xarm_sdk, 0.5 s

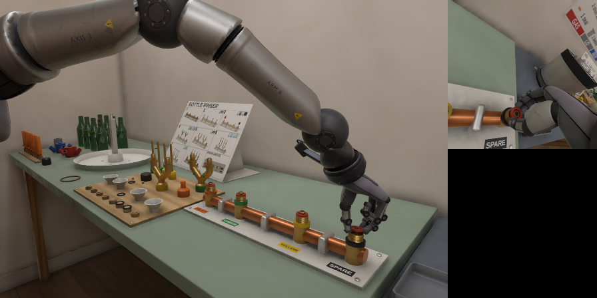R 368 -672 69, 2 10 -99, 61 -79 -7, 18, tips 13 24 105, 20 55 105, 5 53 104, -8 36 47. Base. Camera -184 -717 318, 85 49 -20, 50 -87 -1
arm.set_servo_cartesian([368.1, -671.9, 69.0, -176.1, -4.7, 37.1])
arm.set_gripper_position(187)
arm.move_thumb(13.3, 23.7, 104.9)
arm.move_index(19.8, 55.3, 105.3)
arm.move_middle(5.3, 52.9, 103.5)
arm.move_ring(-8.3, 36.2, 46.9)
base.move(0.0, 0.0, 0.0)

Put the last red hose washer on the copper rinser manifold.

arm.set_servo_cartesian([366.8, -671.0, 65.4, -175.6, -4.7, 37.1])
arm.set_gripper_position(360)
arm.move_thumb(13.3, 15.4, 104.0)
arm.move_index(19.7, 61.8, 105.1)
arm.move_middle(5.3, 64.5, 104.8)
arm.move_ring(-8.3, 34.2, 51.9)
base.move(-0.3, -0.1, 0.0)
